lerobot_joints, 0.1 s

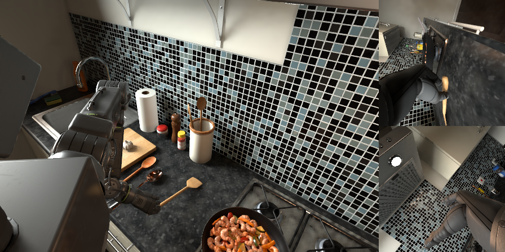R joints 32 22 -3 114 -109 50 -108, 556 -113 505, 11 98 15, 99 -12 4, 81, tips 13 -10 103, 18 89 104, 3 90 105, -11 90 102, -24 88 86. L joints -20 91 -76 131 -70 -66 83, 184 362 66, 42 45 -79, -76 65 -3, 1, tips 11 -31 105, 13 -50 107, 6 -38 53, -8 -35 48, -18 -34 43. Torso joints 925. Camera 255 -126 785, 8 81 -59, 100 -8 2
{"right_j1.pos": 32.4, "right_j2.pos": 21.6, "right_j3.pos": -3.0, "right_j4.pos": 114.0, "right_j5.pos": -109.5, "right_j6.pos": 49.6, "right_j7.pos": -108.4, "right_grip.pos": 100, "right_thumb_x.pos": 12.5, "right_thumb_y.pos": -10.3, "right_thumb_z.pos": 103.3, "right_index_x.pos": 17.8, "right_index_y.pos": 89.0, "right_index_z.pos": 104.3, "right_middle_x.pos": 3.3, "right_middle_y.pos": 89.6, "right_middle_z.pos": 105.3, "right_ring_x.pos": -10.6, "right_ring_y.pos": 89.9, "right_ring_z.pos": 102.2, "right_little_x.pos": -23.6, "right_little_y.pos": 87.8, "right_little_z.pos": 85.8, "left_j1.pos": -20.5, "left_j2.pos": 91.2, "left_j3.pos": -75.7, "left_j4.pos": 131.3, "left_j5.pos": -69.8, "left_j6.pos": -65.5, "left_j7.pos": 83.4, "left_grip.pos": 1, "left_thumb_x.pos": 10.9, "left_thumb_y.pos": -30.8, "left_thumb_z.pos": 104.9, "left_index_x.pos": 13.5, "left_index_y.pos": -50.5, "left_index_z.pos": 106.5, "left_middle_x.pos": 5.6, "left_middle_y.pos": -38.0, "left_middle_z.pos": 52.5, "left_ring_x.pos": -8.0, "left_ring_y.pos": -34.7, "left_ring_z.pos": 48.0, "left_little_x.pos": -18.0, "left_little_y.pos": -34.1, "left_little_z.pos": 43.2, "t1.pos": 924.5}

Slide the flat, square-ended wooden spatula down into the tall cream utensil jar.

{"right_j1.pos": 32.3, "right_j2.pos": 21.6, "right_j3.pos": -3.0, "right_j4.pos": 114.1, "right_j5.pos": -109.4, "right_j6.pos": 49.7, "right_j7.pos": -108.4, "right_grip.pos": 100, "right_thumb_x.pos": 12.5, "right_thumb_y.pos": -10.3, "right_thumb_z.pos": 103.3, "right_index_x.pos": 17.8, "right_index_y.pos": 89.0, "right_index_z.pos": 104.3, "right_middle_x.pos": 3.3, "right_middle_y.pos": 89.6, "right_middle_z.pos": 105.3, "right_ring_x.pos": -10.6, "right_ring_y.pos": 89.9, "right_ring_z.pos": 102.2, "right_little_x.pos": -23.6, "right_little_y.pos": 87.8, "right_little_z.pos": 85.8, "left_j1.pos": -14.0, "left_j2.pos": 109.0, "left_j3.pos": -68.8, "left_j4.pos": 140.7, "left_j5.pos": -56.1, "left_j6.pos": -49.6, "left_j7.pos": 99.1, "left_grip.pos": 0, "left_thumb_x.pos": 14.1, "left_thumb_y.pos": -43.9, "left_thumb_z.pos": 100.5, "left_index_x.pos": 14.5, "left_index_y.pos": -37.5, "left_index_z.pos": 102.5, "left_middle_x.pos": 5.6, "left_middle_y.pos": -38.2, "left_middle_z.pos": 52.2, "left_ring_x.pos": -9.0, "left_ring_y.pos": -35.7, "left_ring_z.pos": 47.0, "left_little_x.pos": -17.7, "left_little_y.pos": -34.0, "left_little_z.pos": 43.2, "t1.pos": 924.6}
